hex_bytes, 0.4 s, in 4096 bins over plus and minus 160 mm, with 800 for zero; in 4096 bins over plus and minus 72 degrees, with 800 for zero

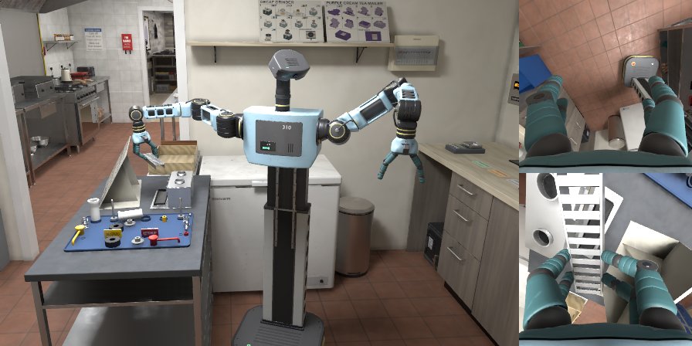R -556 584 2014, 9 99 7, -82 12 -55, 39, tips 18 -54 132, 19 2 126, -19 1 125, -19 -55 131. L 478 452 1361, 0 100 0, -96 0 27, 112, tips 19 66 131, 19 -66 131, -19 -66 131, -19 66 131. Base. Camera 820, 0 31 95, 100 -1 0

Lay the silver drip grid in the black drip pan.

6A76A7AEC80B83B9C9C76800800800800800800800800800800800800800800800800800800000800800800800800800800800800800800800800800800
